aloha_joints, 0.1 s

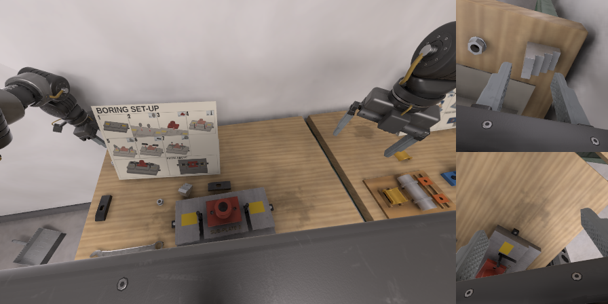R joints 155 56 -138 142 -72 28 -154, 334 -373 313, 0 0 -100, -64 -77 0, 110. L joints 88 35 -117 42 -66 29 15, 627 464 69, 1 -17 -98, 100 5 0, 48. Torso joints 837. Base. Camera 120 -9 640, 55 -6 -83, -12 -99 0
[1.533, 0.618, -2.049, 0.726, -1.152, 0.513, 0.255, 0.44, 2.713, 0.981, -2.403, 2.482, -1.252, 0.486, -2.687, 1.00, 0.837, 0.000, 0.000, 0.000]

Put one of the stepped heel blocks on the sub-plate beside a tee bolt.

[1.483, 0.605, -2.038, 0.696, -1.114, 0.506, 0.269, 0.44, 2.714, 0.981, -2.403, 2.483, -1.252, 0.486, -2.686, 1.00, 0.837, 0.000, 0.000, 0.000]
